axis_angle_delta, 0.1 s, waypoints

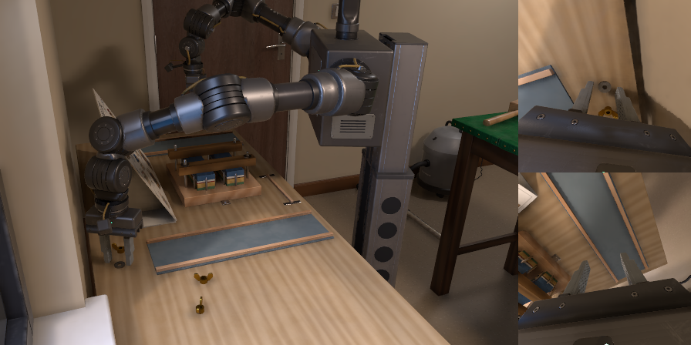R 519 -221 150, 0 0 -100, 5 -100 0, 56. L 619 514 22, 0 0 -100, 99 -17 0, 40. Base. Camera 335 1434 661, -3 -91 -42, -100 2 2

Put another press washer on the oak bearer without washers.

right position: 0.0 0.0 0.0; rotation: 0.01 0.01 1.00 0.5
left position: -0.1 0.0 -0.8; rotation: -0.24 -0.96 0.11 0.2
base: 0.0 0.0 0.0
